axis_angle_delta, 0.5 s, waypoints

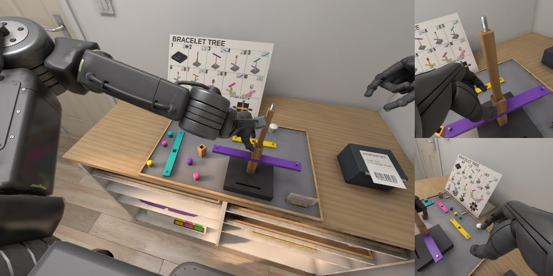R 494 -241 298, -21 45 -87, 91 43 0, 20, tips 13 16 105, 13 62 105, 5 36 62, -9 34 56, -18 33 50. L 433 -17 173, 2 -48 -88, -100 1 -2, 19, tips 13 -17 105, 13 -62 105, 5 -36 62, -9 -33 55, -18 -33 50. Base. Camera 130 19 495, 65 17 -74, 26 -97 0

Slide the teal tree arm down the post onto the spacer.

right position: 0.0 0.1 0.0; rotation: -1.00 -0.07 -0.07 0.1; thumb: 0.0 0.0 0.0; index: 0.0 0.0 0.0; middle: 0.0 0.0 -0.1; ring: 0.0 0.1 -0.1; little: 0.0 0.0 0.0
left position: 3.4 8.6 -2.2; rotation: 0.28 0.15 -0.95 35.2; gripper: 2.0; thumb: 0.0 -0.1 0.0; index: 0.0 0.0 0.0; middle: 0.0 0.0 0.0; ring: 0.0 0.0 0.0; little: 0.0 0.0 0.0
base: 0.0 0.0 0.0
